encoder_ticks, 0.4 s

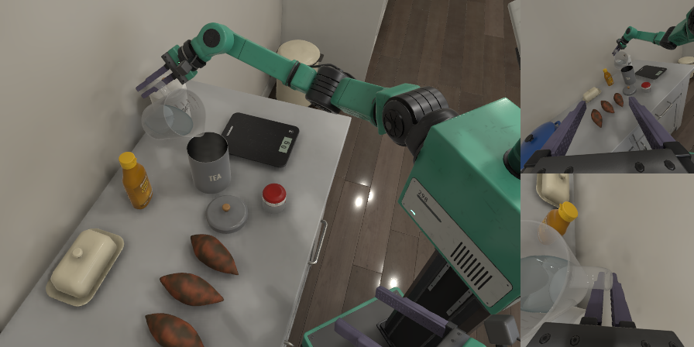R joints 2 61 41 55 -103 57 -106, 477 -678 242, 81 -23 -54, 34 -58 75, 10. L joints 12 42 10 133 -79 75 -44, 349 51 371, 31 -89 -33, -93 -22 -29, 80. Torso joints 865. Camera 559 168 920, -27 -56 -79, -90 43 0
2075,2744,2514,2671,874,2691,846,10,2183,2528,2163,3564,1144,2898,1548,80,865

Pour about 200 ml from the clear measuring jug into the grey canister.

2006,2700,2585,2766,857,2663,854,0,2181,2527,2166,3564,1145,2899,1546,80,865
